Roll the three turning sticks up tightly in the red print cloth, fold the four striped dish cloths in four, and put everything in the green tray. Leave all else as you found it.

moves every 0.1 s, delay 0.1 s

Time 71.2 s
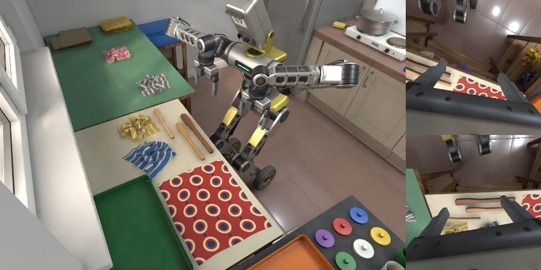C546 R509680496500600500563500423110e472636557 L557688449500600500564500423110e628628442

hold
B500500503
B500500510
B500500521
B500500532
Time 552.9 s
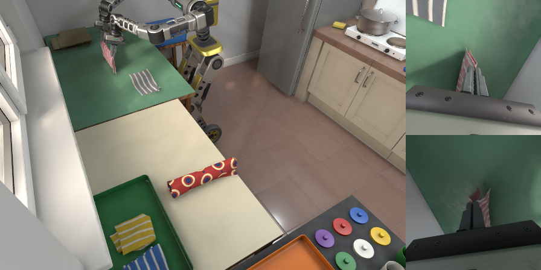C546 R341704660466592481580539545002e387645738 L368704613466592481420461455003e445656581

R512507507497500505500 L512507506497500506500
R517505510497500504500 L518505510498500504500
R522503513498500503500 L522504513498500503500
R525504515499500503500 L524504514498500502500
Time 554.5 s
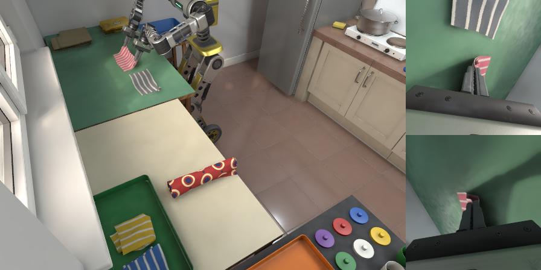C546 R373722678451583472572556541002e400654762 L399722630451583473428444459003e451669578

R514516508499500502500 L513514508499500501500
R513515507 L512513508499500502500
R510512506499500501500 L509510506
R506508504499500501500 L506507503499500501500
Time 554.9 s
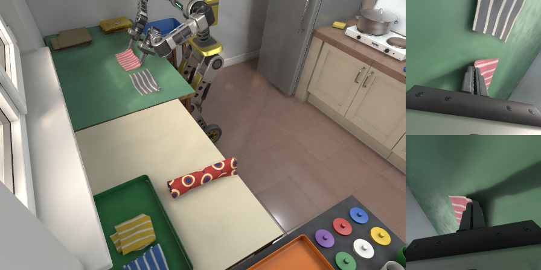C546 R378728681450581471571558540002e402657764 L404728633449581472429442460003e451673580

R503503502 L503504501
hold
R500500500
hold
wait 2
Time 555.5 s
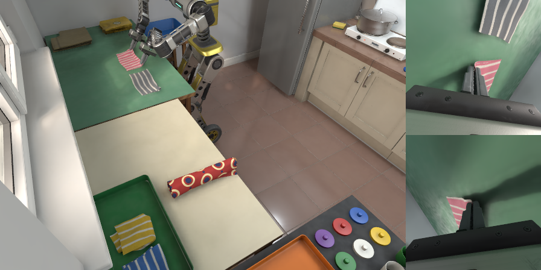C546 R379729682449581471571559540002e403657764 L405729634449581471430441460003e451674581

L500499500
hold
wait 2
R500500500500500500513 L500499500500500500512
R501499501 L501499501
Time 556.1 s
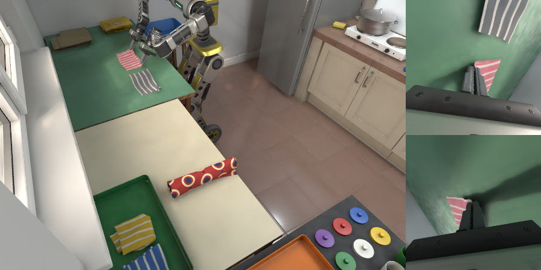C546 R379729681449581471571559540005e403657764 L405729634449581471430441460003e451673581

hold
R501499501 L502500501
hold
R502500501 L502499501
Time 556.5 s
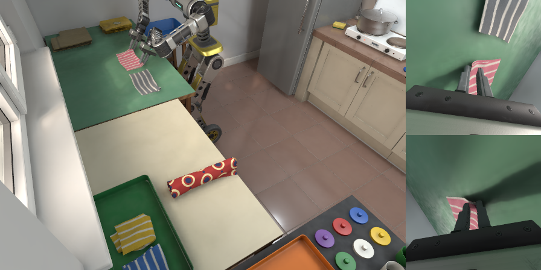C546 R379729682449581471571559540015e403657765 L405728634449581471430441460015e451673581

R503499502 L503498502
R505498503 L505498503
R508496504 L508497505
R510494506 L509494506
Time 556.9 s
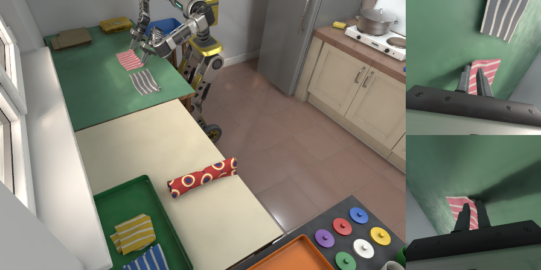C546 R381728683449581471571559540015e404656766 L407728635449581471430441460015e451674581

R509489506 L509489505
R507486503500501500504 L507485503500499500505
R503486500499506496500 L504487499505494498500
R500489496498511490505e492493492 L501489495509488497504
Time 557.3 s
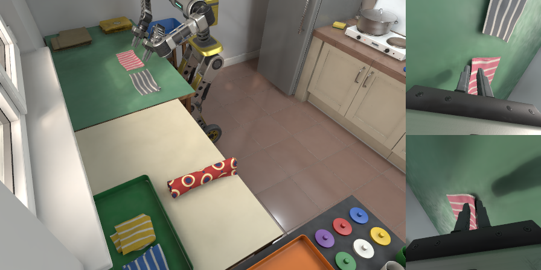C546 R384723685449581472572558539019e406654768 L410723637449581471430442459020e451673581

R499488492498514488500 L501488489511486496500
R498485490498514488504 L502485485512486496504
R498485489498514487500 L502485482512485496500
R498487488498515488504 L502487481511485496504e512496482
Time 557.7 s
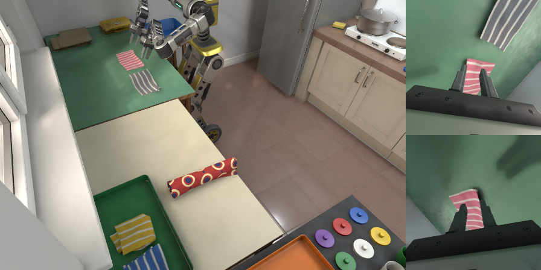C546 R384717681459588478587546521028e401652763 L411717632460588476438455436028e455674575

R499492487498515489500 L502492481510485496500
R499496487498516491504 L503496481509484497505
R499499487499517492500 L504500480507483497500
R500501486500517493505 L504502478506483497504e512499488
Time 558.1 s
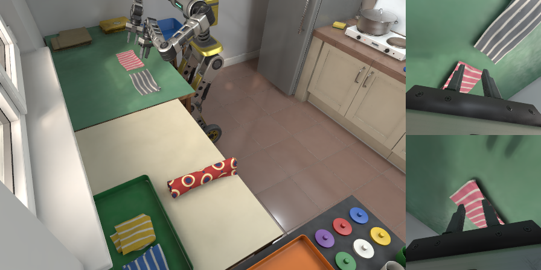C546 R383714676468593484595532498036e395652755 L412714624470593482453468418037e461674569

R500502484500518494500 L504502476506482497500e513497486
R500503483500518494504 L505502474506482497504
R500503483499518494500 L506503473505482497500
R501503483499518493504 L506504472505483497504
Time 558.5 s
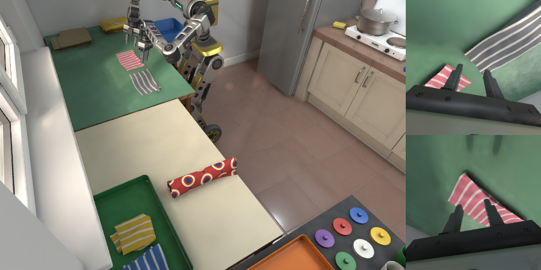C546 R383715669474596491594523473045e390654744 L414715613479596483475478406045e467674563

R501504483500517493500 L506504473505483497500
R501504482500517494504 L505504473506482497504
R501504483500518494500 L505504474506482497500
R501503484499518494504 L506504475505482497505
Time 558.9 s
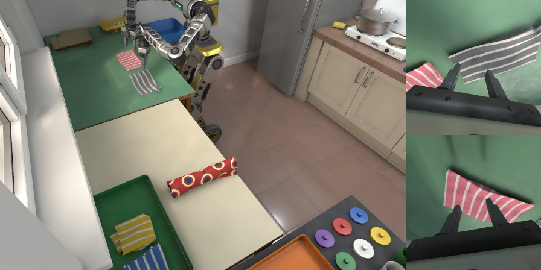C546 R383717662482598496585514449053e387656734 L416717601487598487500487401053e475675558

R501503485499517494500 L505503477505482497500
R501503487500517494505 L505503479506482497504
R501503489500518494500e498501487 L504503482506483497500
R501502491499518493504 L503502486505483497504
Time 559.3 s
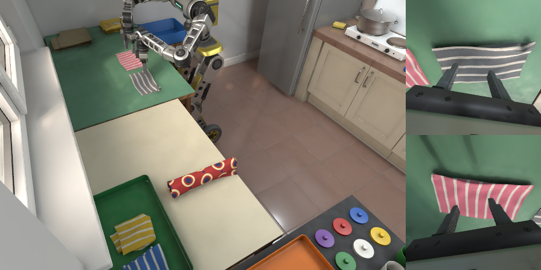C546 R384718656491600500570506429062e385658727 L418718592495600493526495404062e481675555

R500502494499518493500 L502501491505482497500
R500502496500516494500 L502501494505483497500
R500500498500510497500 L501501497503490498500
hold
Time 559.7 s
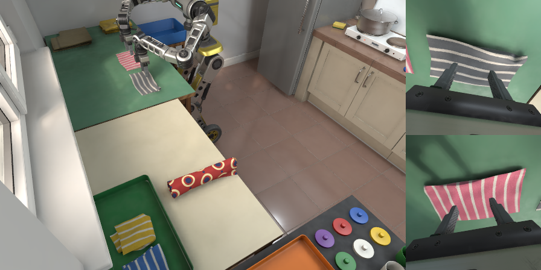C546 R384719653500600500550500414066e385659725 L419719588500600500549500413066e482676555

hold
L500500500
R500502500500500500503 L500501499500500500503
R499508499500499500500 L499508498500501500500
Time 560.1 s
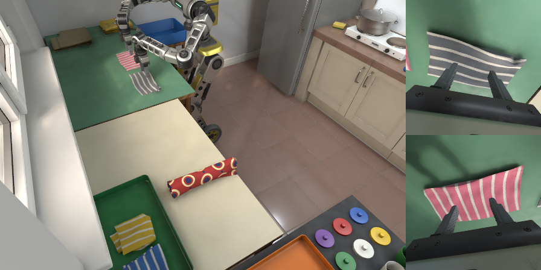C546 R384719653500600500549500413066e385659725 L419719588500600500549500413066e482676555

R498516498 L498516498
R498521498 L498521498500501500500
R498521499 L499521498500501501500
R499517499 L500518499
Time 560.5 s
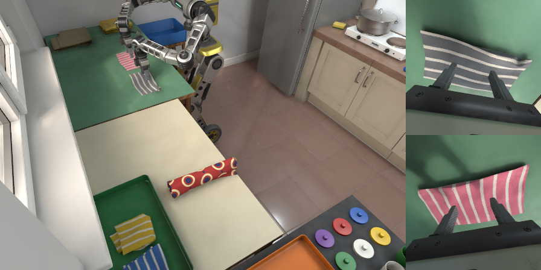C546 R383726653500600500550500413069e386663724 L418725587500600500548500412069e483679556

R500513500 L500513499
R500510500 L500509500
R500507500 L500506501
R500503500 L500504500
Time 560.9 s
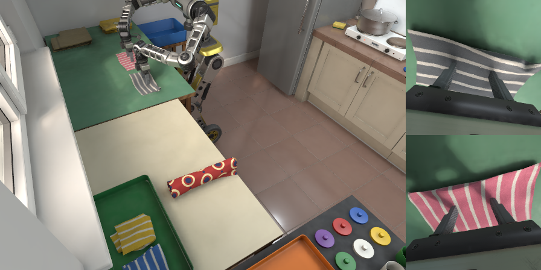C546 R383731652500600500550500413069e387665724 L419731587500600500548500412069e484680556

R500502500500500500494 L500502499500500500494
hold
R501501499500500500497 L500501499500500500490
L500501499
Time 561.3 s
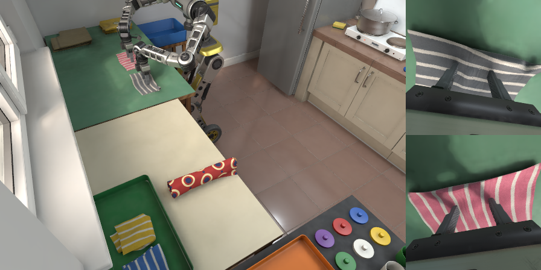C546 R383732652500600500550500413061e387665723 L419731587500600500548500412059e484680557

R501501499500500500496 L501501499500500500497
R501501499 L501501498
R501501499500500500497 L501501498500500500497
R501501498
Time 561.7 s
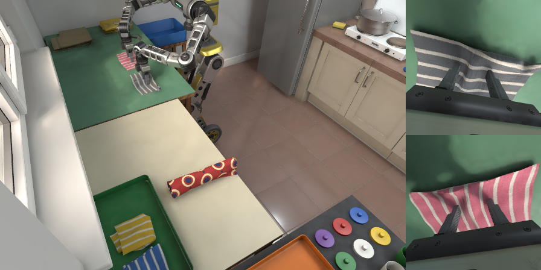C546 R383732652500600500550500413054e387665723 L419731586499600500548500412053e485680556

R501501498500500500496 L500501499500500500497
L501501499
R501501499500500500497 L501500499500500499496
hold
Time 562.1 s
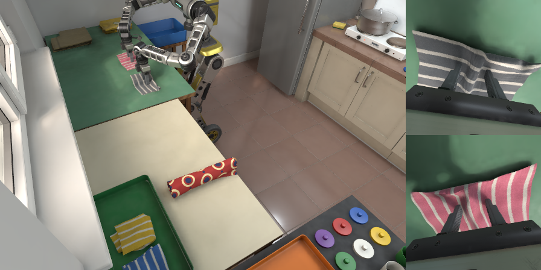C546 R384732651500600500550500413047e387665723 L419731586499600500548500412046e485680556

R501501499500500500496 L500501499500500500497
hold
R501501498500500499497 L501501498500500500496
hold
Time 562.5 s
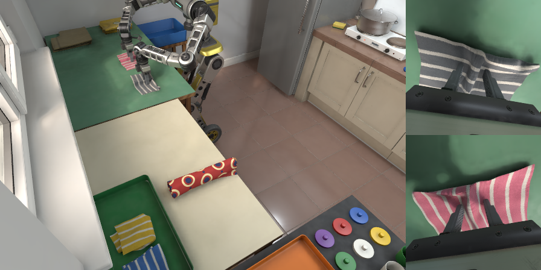C546 R384732651500600500550500413040e387666722 L419731585500600500548500412039e485680556

R501501499500500500496 L501501498500500500497
R501501499
R500501499500500500497 L500501499500500500496
hold
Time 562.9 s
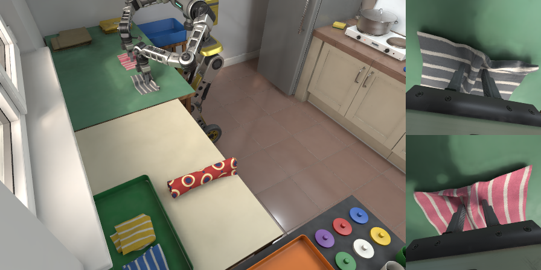C546 R384732650500600500550500413033e387666722 L420731585500600500548500412032e486680556

R499501500500500500496 L500500500500500500497
R499501501 L499501501
R499501501500500500496 L499501501500500500496
R499501501
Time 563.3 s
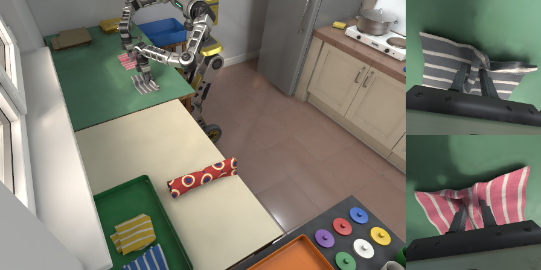C546 R384732651500600500550500413025e387666722 L419731585500600500548500412026e486680556

R499501501500500500497 L499501501500500500496
R499501502 L499501502
R499501502500500500496 L499501502500500500497
hold
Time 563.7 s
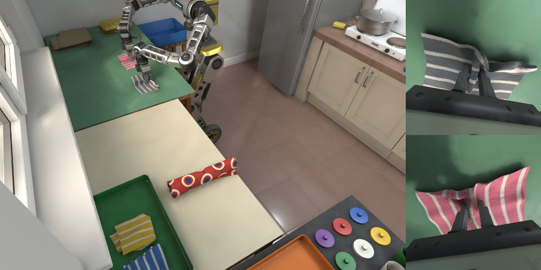C546 R384732651500600500550500413019e387666723 L419731585500600500548500412019e485680556

R499501501500500500496 L499501502500500500496
R499501502
R499501502500500500497 L499501502500500500496
hold
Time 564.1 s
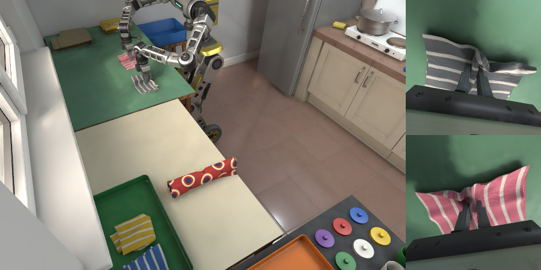C546 R384732652500600500550500413012e387666723 L419731586500600500548500412013e485680556

R499501501500500500494 L499501502501500500494e498497499
R498501502500500500494 L499501502501500500494
R498501502500500500495 L499502501
L499502502
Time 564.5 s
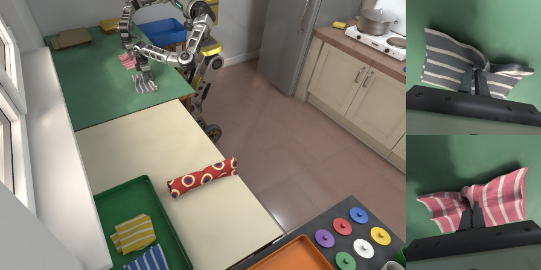C546 R383732652500600499550500413004e387665724 L419731586500600500548500412008e484679556

R499501501
hold
hold
hold
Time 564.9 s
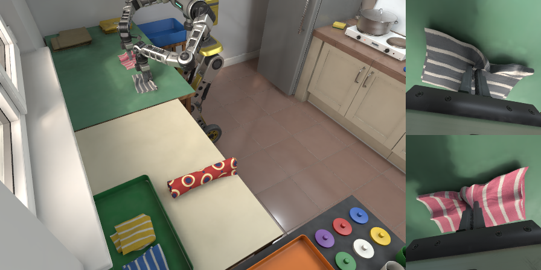C546 R383732652500600499550500413003e387665724 L418731587500600500548500412008e484679556

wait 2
R500498500 L500499501
R500494500 L500495501
R499488500e498492501 L500490501
R499484500e497489500 L500485500
R500483500 L500483500
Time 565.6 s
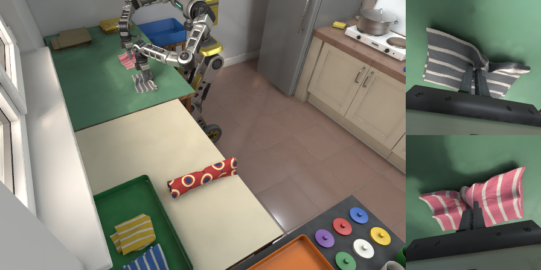C546 R383728652500600499550500413003e386663724 L418728587500600500548501412008e484678555

R500484500 L500484499
R500487500 L499487500
R500491500 L499490500
R500495499
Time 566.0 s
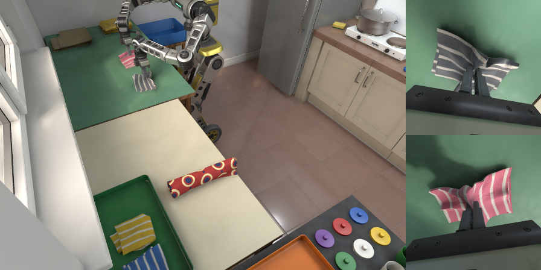C546 R383722652500600500550500413003e385660725 L418722587500600500548501412007e483676555

hold
hold
hold
hold
R500496500 L500496500
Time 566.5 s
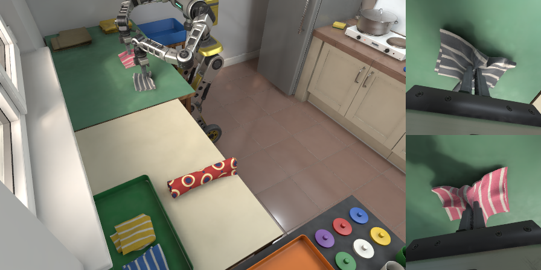C546 R383721652500600500550500413003e385660724 L418721587500600500548501412007e483676555

R500490500 L501490500
R500483500 L500483500
R500478500 L500478499
R500474500 L500474499e495483495
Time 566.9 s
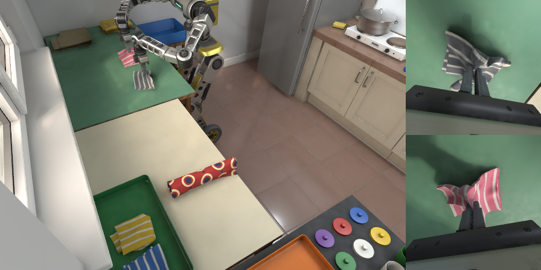C546 R383715652500600499550500413003e385658725 L418714587500600501548501412007e482674554

R500472500 L501472499e495476493
R501471501 L501471499e496472492
R501471501 L502470499e498470492
R501468500 L504468499e500467492
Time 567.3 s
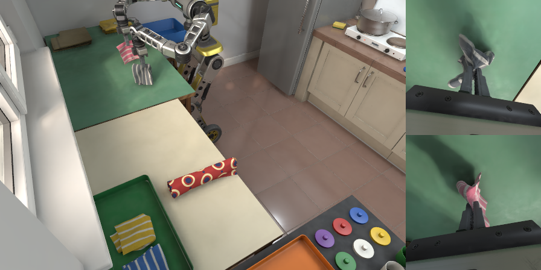C546 R383702652500600499550500413003e384652725 L419702586500600500548500412007e480662551

R501467500 L506467499e502468493
R501472500 L506472499e501475496
R501480501 L505479499e502481497
R500489500 L503489499
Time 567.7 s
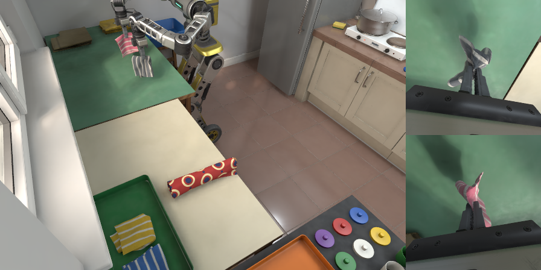C546 R384691653500600499550500413003e384647724 L421690586500600500548500412007e481651548

hold
hold
hold
hold
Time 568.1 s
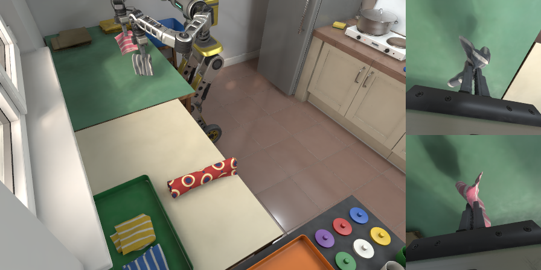C546 R384690653500600500550500413003e384647724 L422689586500600501548501412007e482650548

hold
R499501500
hold
hold
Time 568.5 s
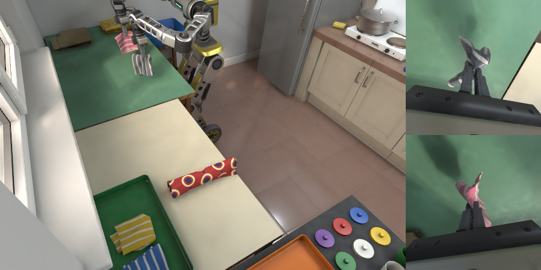C546 R383690653500600500550500413003e384647724 L422689586500600500548501412007e482650548

hold
hold
hold
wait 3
R501494500 L501495501
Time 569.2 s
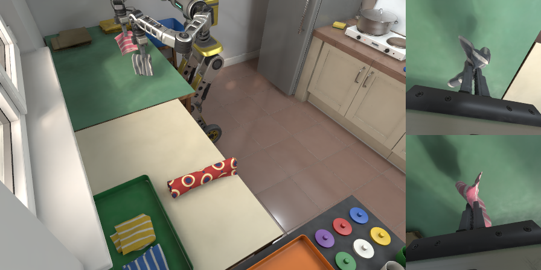C546 R383690653500600500550500413003e384647724 L422689586500600501548501412007e481650548

R502488501 L502488501e501489499
R503481502 L503481502e500481499
R504478502e500493500 L503478502e500482500
R504480502e500487499 L503481502e500486501
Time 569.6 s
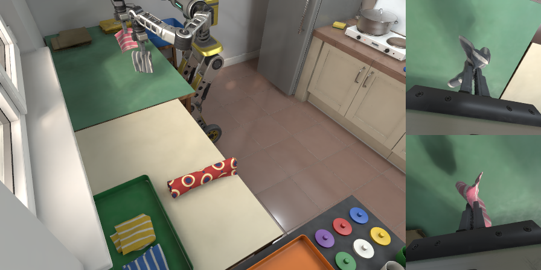C546 R384683653500600499550499413003e384644724 L423682586500600500548501412007e482645548

R503486501e501485500 L503485501e500489500
R501492501 L502492501e501492500
Le500498500
hold
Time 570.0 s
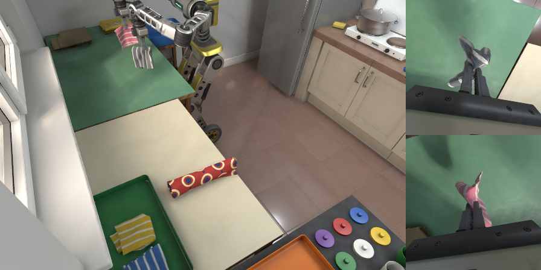C546 R385679654500600500550500413003e384640724 L423678587500600500548501412007e482641548

hold
hold
hold
B499500503
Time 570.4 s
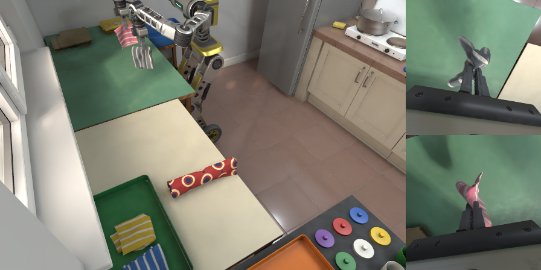C546 R385679654500600500550500413003e384640724 L423678587500600500548501412007e482642548

B498500509
B496500516
B494500522
R500500499 L501500499 B492500529
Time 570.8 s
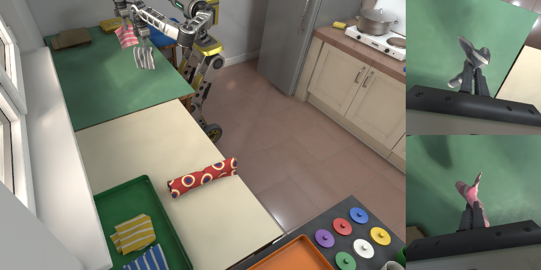C546 R387679650500600500554500416003e383640720 L428679585500600500552501414007e488642548

B491500536
B490499542
B488499547
R501500500500499500500 B486499553
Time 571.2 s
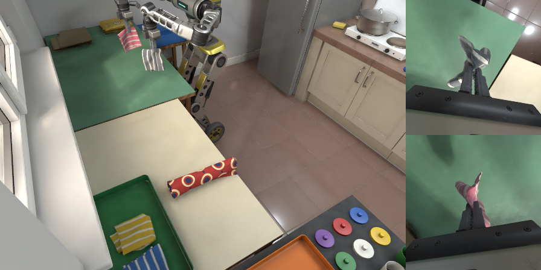C546 R394679639500600500563500423003e382640708 L443679579500600500562501421007e507642551

R501499500 B485500559
B484499563
B483499567
R500500500 L501499500 B482499572
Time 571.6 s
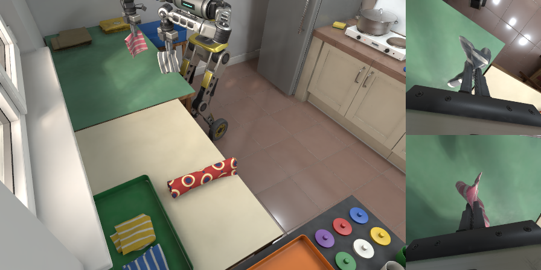C546 R408679625500600500577500436003e383640691 L467679575500600500575501434007e535642559

B481499576
B480498579
B479498581
B479498583
